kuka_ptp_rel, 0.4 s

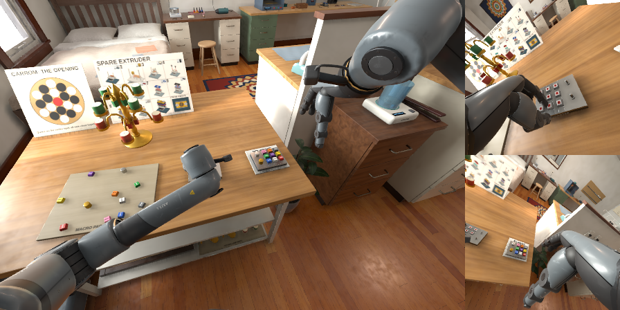R joints 58 70 -24 118 -110 97 -129, 493 -154 1142, 0 0 -100, 100 0 0, 96, tips 17 -13 122, 29 106 124, 6 107 125, -18 107 121. L joints 23 33 -44 110 2 -95 82, 559 158 850, 3 0 -100, -85 -52 -3, 5, tips 17 -31 123, 25 -62 125, 6 -44 75, -13 -40 67. Torso joints 649. Camera 130 5 1404, 69 5 -72, 7 -100 0

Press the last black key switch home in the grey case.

L: PTP_REL {A1 -0.25, A2 -0.72, A3 -0.49, A4 -1.32, A5 -1.15, A6 0.18, A7 1.50}
L: GRIP(4.5)
